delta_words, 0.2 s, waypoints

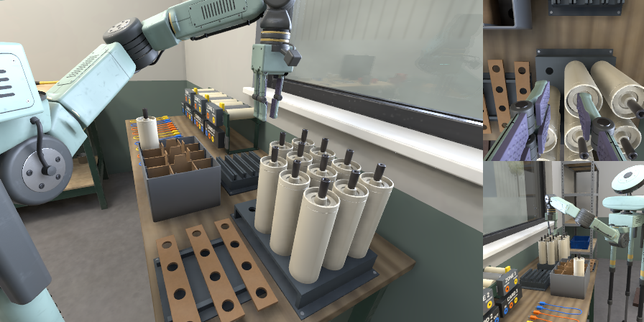R 71 137 563, -1 100 0, 90 1 44, 28. Base. Camera 403, 2 44 90, 100 -5 0

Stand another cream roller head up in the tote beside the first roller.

R right 43 down 19 near 18 ccw 1 tipright 1 B500500501
